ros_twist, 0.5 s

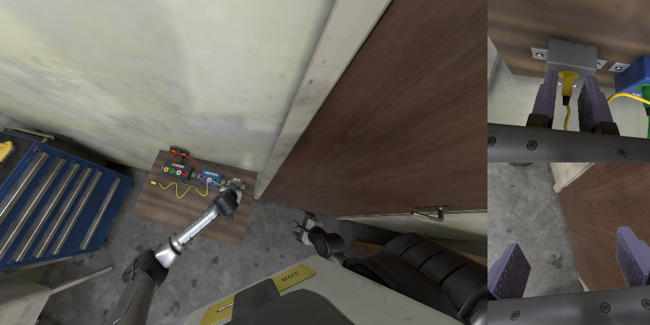R 116 -250 83, 48 9 -87, 72 -61 33, 94. L 367 -29 62, 41 -28 -87, 57 82 0, 26. Base. Camera 210 -20 856, 32 -12 -94, -36 -93 0

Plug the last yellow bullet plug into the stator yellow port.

right_twist: {linear: {x: 0.000, y: 0.000, z: 0.000}, angular: {x: 0.00, y: 0.00, z: 0.00}}
right_gripper: {position: 0.094}
left_twist: {linear: {x: -0.060, y: 0.087, z: 0.084}, angular: {x: 0.35, y: 0.04, z: -0.31}}
left_gripper: {position: 0.026}
cmd_vel: {linear: {x: 0.000, y: 0.000}, angular: {z: 0.000}}
